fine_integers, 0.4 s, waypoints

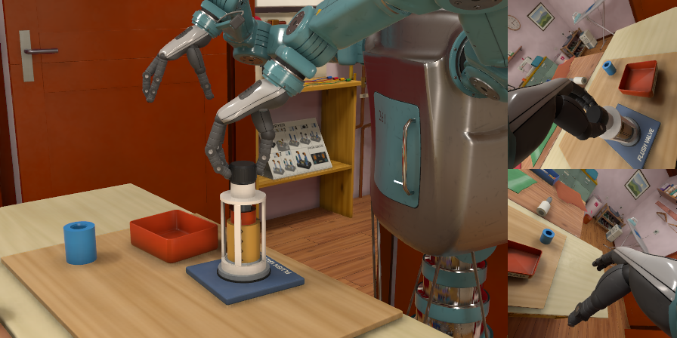R 527 -182 260, 0 0 -100, 100 0 0, 96, tips 15 -12 123, 21 106 124, 4 106 125. L 474 174 196, -1 -1 -100, -99 12 1, 33, tips 15 -22 124, 21 -70 125, 4 -71 125. Base. Camera 670 1128 447, -21 -94 -25, -98 22 -1
52665,-18160,25998,-22205,-22218,21,9600,1504,-1200,12308,2121,10562,12426,404,10631,12533,47351,17374,19621,20763,-23420,-22,3342,1475,-2207,12414,2088,-7027,12531,396,-7071,12524,0,0,0

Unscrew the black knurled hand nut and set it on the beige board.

52629,-18172,26034,-22203,-22219,9,9600,1500,-1198,12308,2123,10560,12426,403,10630,12534,47427,17495,19638,29042,-11985,-15,1880,1758,-4835,11607,2029,-5073,11933,461,-5889,12134,-5,3,0
